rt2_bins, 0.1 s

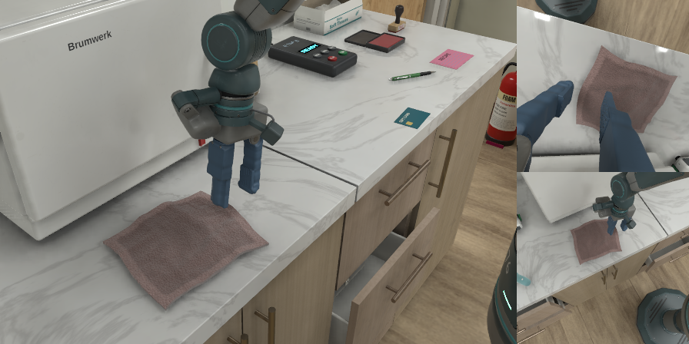R 616 28 61, 7 15 -99, 49 86 17, 47. Camera 390 641 557, 22 -79 -57, -96 -26 0

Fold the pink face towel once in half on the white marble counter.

0 129 128 123 129 128 124 121
